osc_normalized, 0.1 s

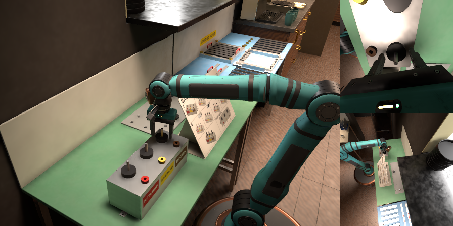R 458 92 955, 0 0 -100, 97 26 0, 65. Base. Camera -28 892 1666, 41 -73 -54, -86 -51 3

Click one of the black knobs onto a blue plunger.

[0.039, -0.028, 0.067, 0.002, -0.006, 0.042, -0.19, 0.000, 0.000, 0.000]
